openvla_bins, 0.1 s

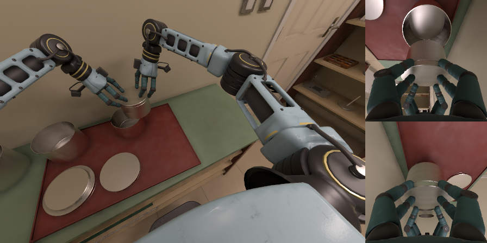R -170 -135 549, -38 71 60, 44 70 -56, 45, tips 19 -31 131, 19 30 131, -19 31 131, -19 -31 131. L -259 -100 521, 40 40 82, -45 -70 56, 46, tips 19 31 131, 19 -31 131, -19 -31 131, -19 31 131. Base. Camera 565, 0 -62 -78

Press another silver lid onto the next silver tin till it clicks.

128 128 128 128 128 128 68 128 128 128 128 128 128 128 128 128 128 128 128 128 128 128 128 128 128 69 128 128 128 128 128 128 128 128 128 128 128 128 128 143 128
